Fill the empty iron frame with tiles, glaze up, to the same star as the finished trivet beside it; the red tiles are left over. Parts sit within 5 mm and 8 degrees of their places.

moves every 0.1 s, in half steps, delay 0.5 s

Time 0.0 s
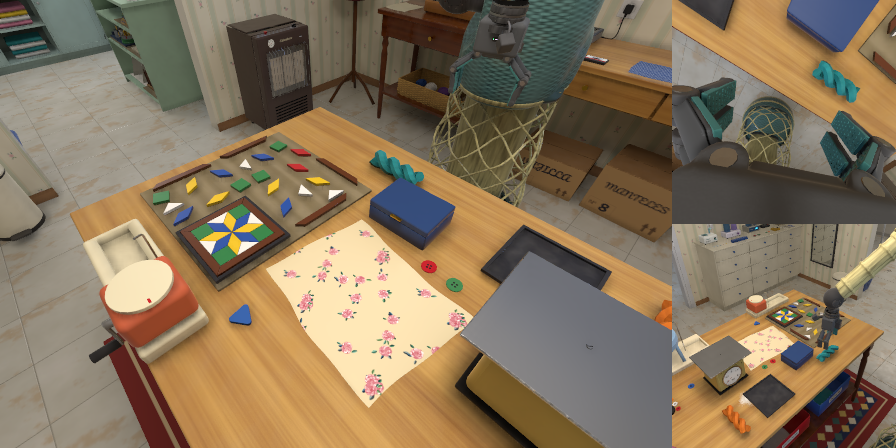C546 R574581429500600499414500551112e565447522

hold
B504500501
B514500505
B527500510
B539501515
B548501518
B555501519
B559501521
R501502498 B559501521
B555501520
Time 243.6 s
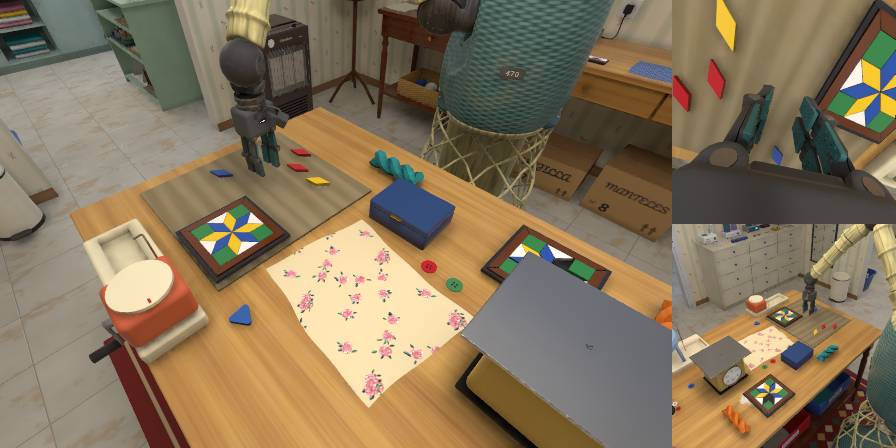C546 R446619423500600499438500422037e479470495

R448534527
R464532519
R479524512
R491512506499498502500
R499504502
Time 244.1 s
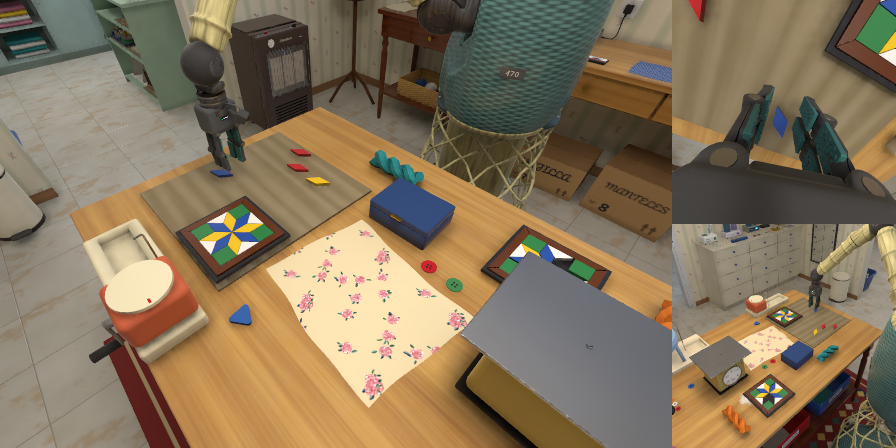C546 R422625436501600499439500420037e467480507

hold
hold
hold
R500498500
hold
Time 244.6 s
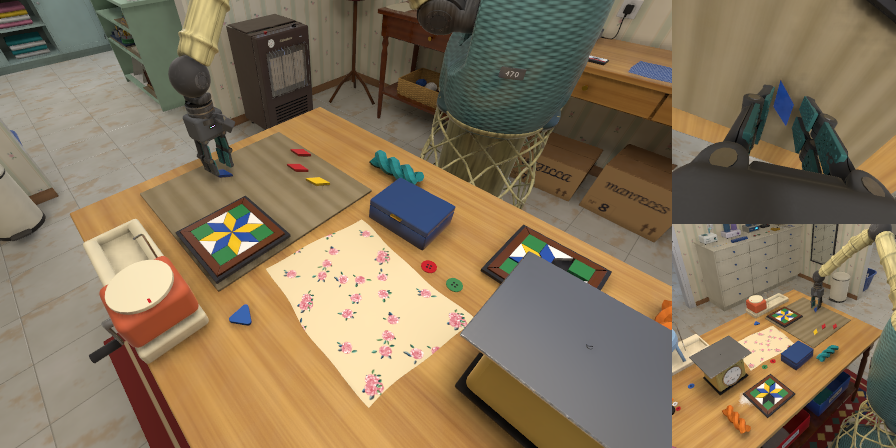C546 R412633441500600499441500419037e461488509

hold
hold
R503498500
R504498498
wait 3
R502508501502502501500
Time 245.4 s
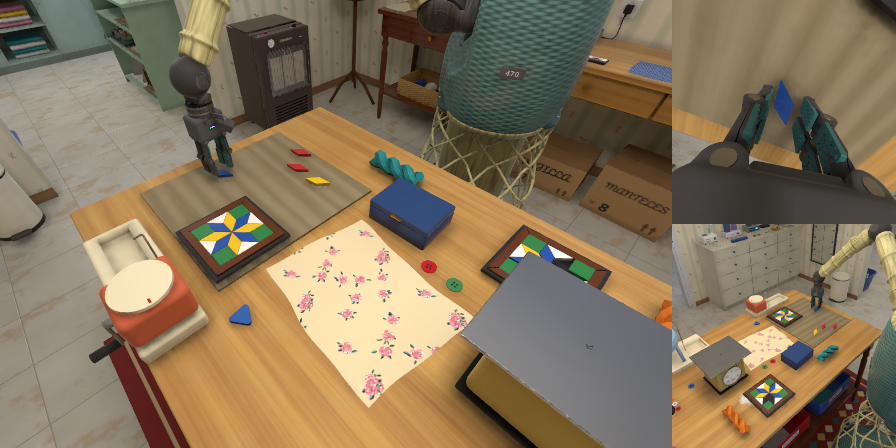C546 R412633441500600499441499419037e461488509

R503518500
R501520498
R500514500
R502508501
R503502500500500500485
hold
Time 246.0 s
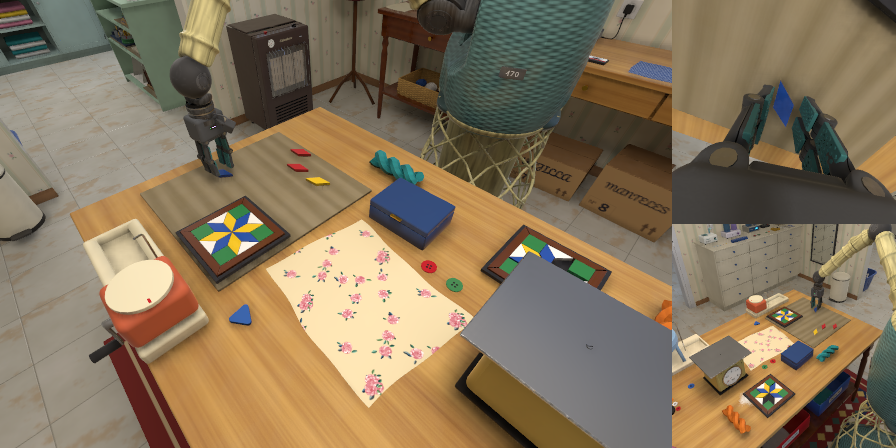C546 R412634441500600499440499420037e461488508

hold
hold
hold
hold
hold
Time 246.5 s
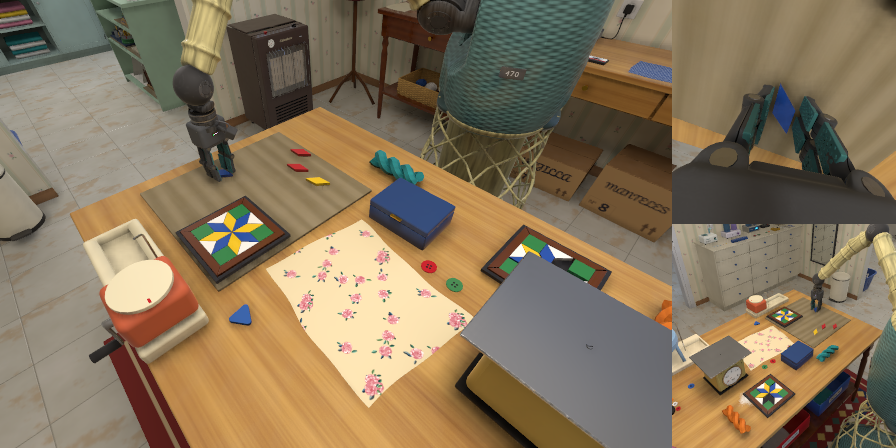C546 R413637441500600500440500420037e460490506

hold
hold
R502488501500500500494
R506474499
R519464491
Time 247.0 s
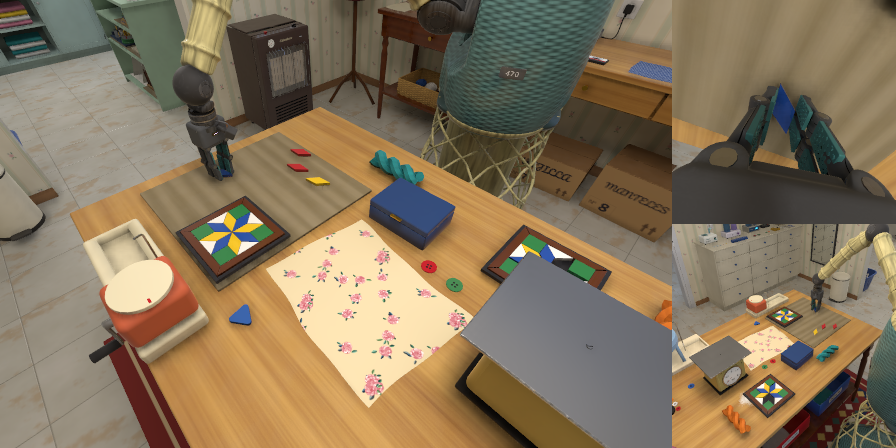C546 R413637441500600500440500420027e460490506

R537456483
R564446472500502500500
R589440463
R606448456500502500500
R614464452500504500500
R615480450
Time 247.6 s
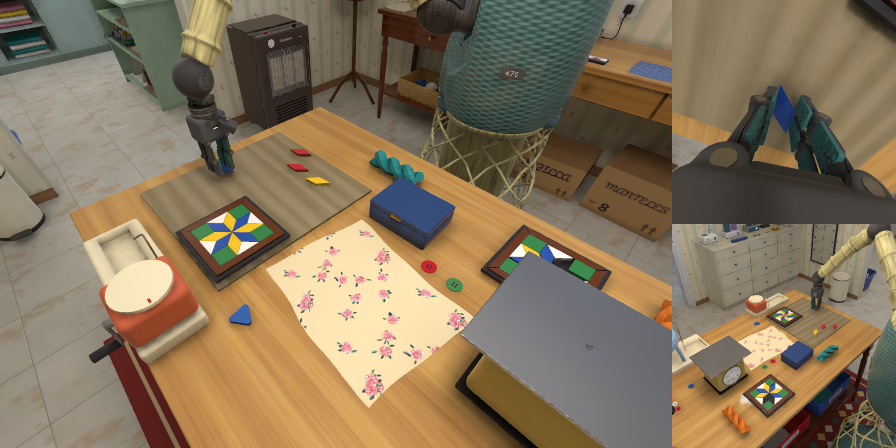C546 R415632440500600500440499420027e462487507

R615490450501502498500
R618494449500504497500
R619498448
R619498448501502498500
R616498448501504498500
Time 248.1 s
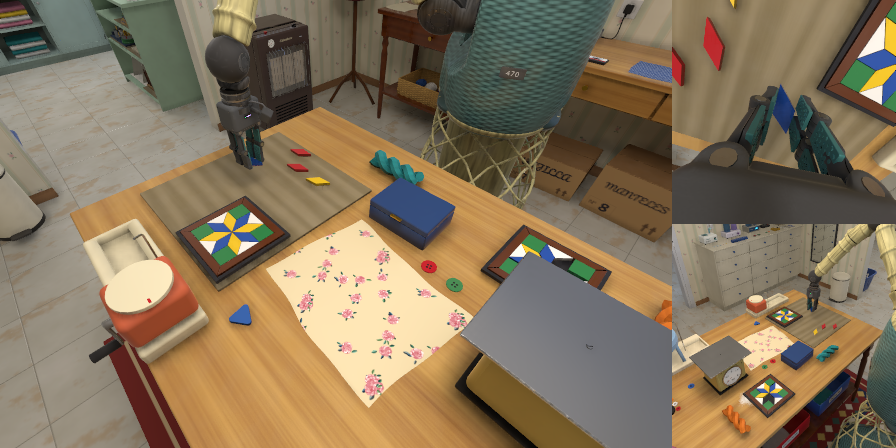C546 R442619428499600499438499421027e477471499

R616500448
R615500450498502499500
R616500448498502499500
R617498447498504499500
R619500448
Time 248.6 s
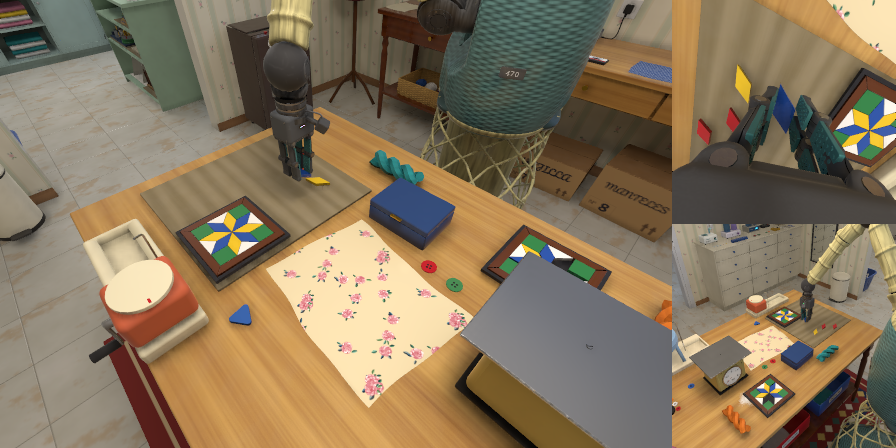C546 R474618414499600500436499423027e494462481

R616500448500502497500
R616500448500504497500
R617498447
R617498447498502499500
R616500448498502499500
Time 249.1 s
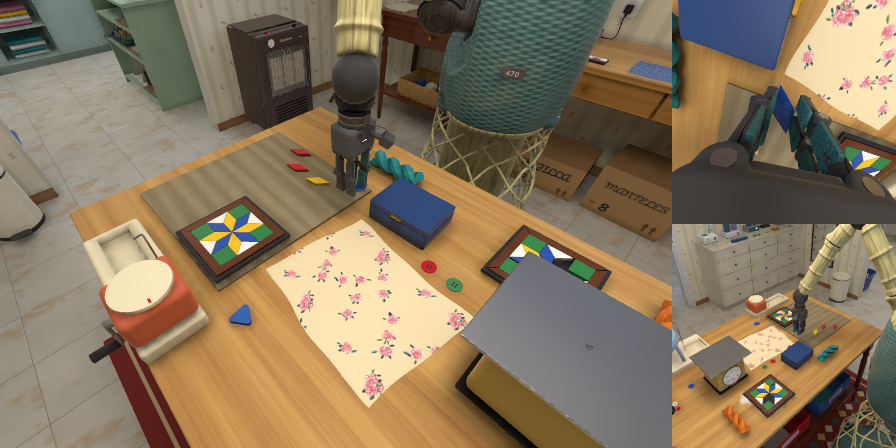C546 R506618400499600499434499425027e514458463

R616500448498504499500
R617500447
R617500447500502497500
R617500447500504497500
R615500447
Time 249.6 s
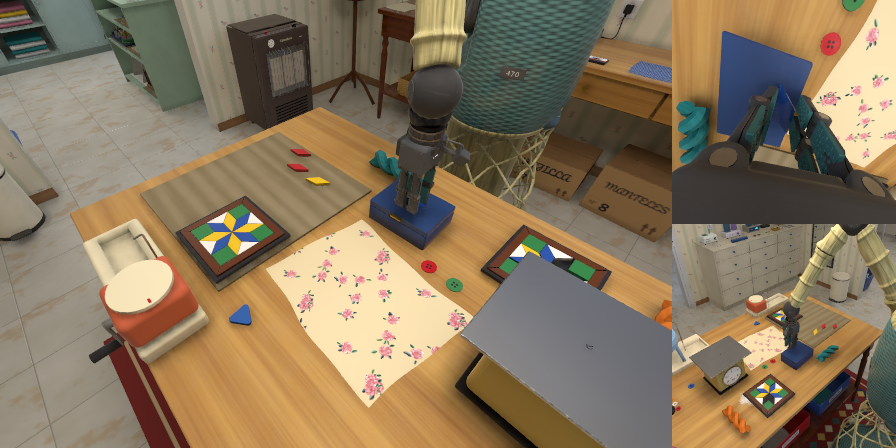C546 R535618387499600499432499427027e536457449

R616504446498502499500
R617514447498502499500e559532463
R615524450498502499500e534544456
R604538452498502499500e509556447
R592550458500502497500e492568440
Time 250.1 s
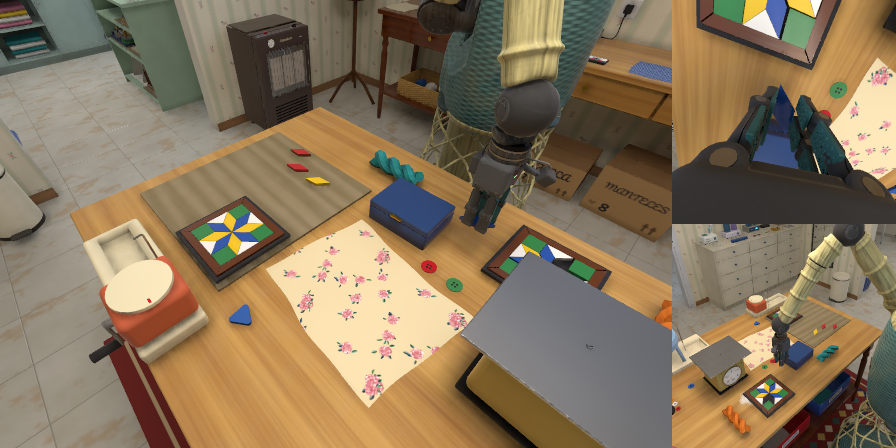C546 R571619372500600500429500429027e558461439

R572548468500502497500e483562448
R552538476498502499500e482552460
R531522485e486534475
R516512492e491520486
R507506497e493510493
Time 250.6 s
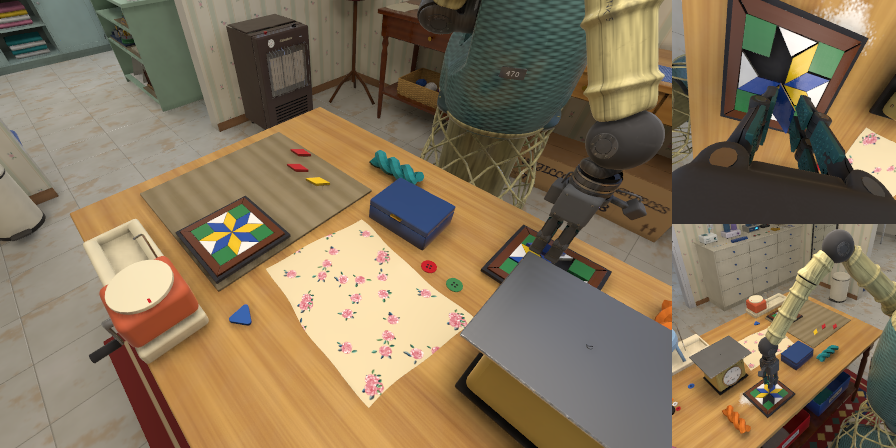C546 R602626358500600499428499430027e571471427

Re497504498
hold
hold
hold
hold
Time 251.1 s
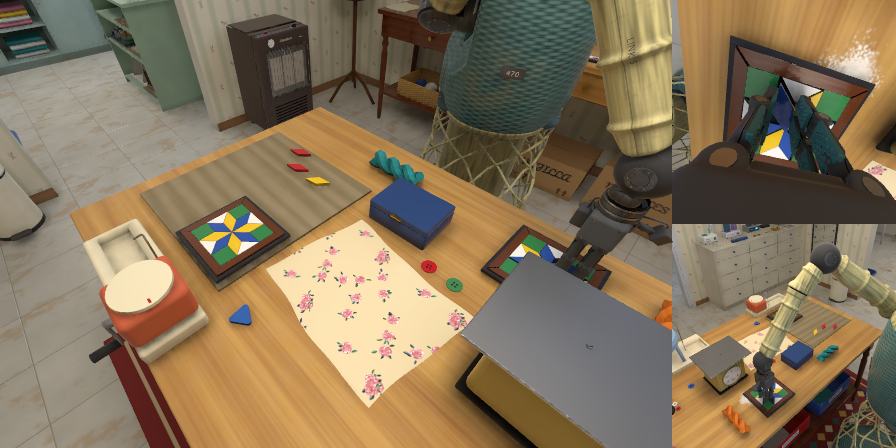C546 R612633353501600499427500431027e568483418

hold
R497500500
hold
R499500502
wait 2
R503502500
hold
R503504500
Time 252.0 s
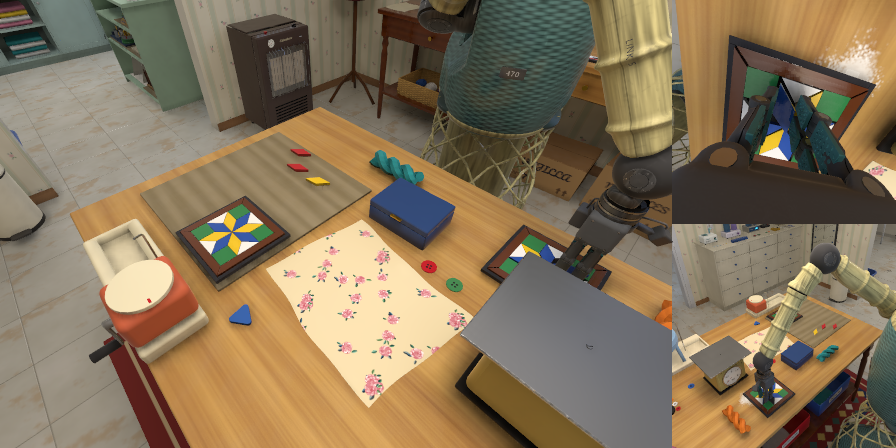C546 R612633353501600499427500431027e568484417

R500504500
R500506500
R500508500
R502508497
R502506494
hold
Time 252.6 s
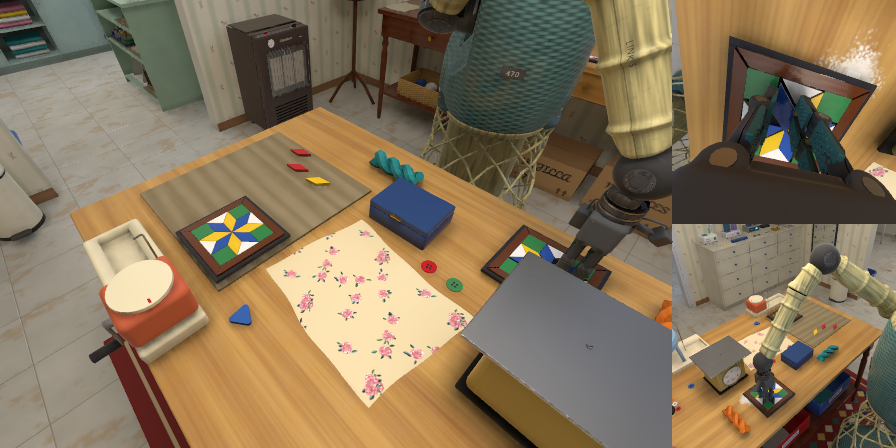C546 R612634353501600499427500431027e568484417

hold
hold
R500500500500498500510
R501500498502498501507
hold
